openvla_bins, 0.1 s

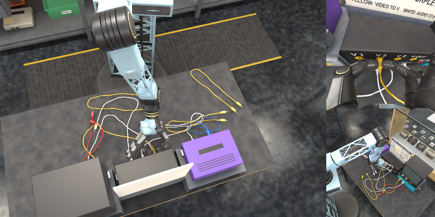R -44 210 1309, 4 96 27, -95 12 -28, 6, tips 0 -17 156, 30 126 156, 0 12 160, -30 119 162. Base. Camera 1374, 6 -41 -91

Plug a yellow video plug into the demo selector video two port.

128 126 128 128 128 128 0 128 128 128 128 128 128 128 128 128 128 128 128 128 128 128
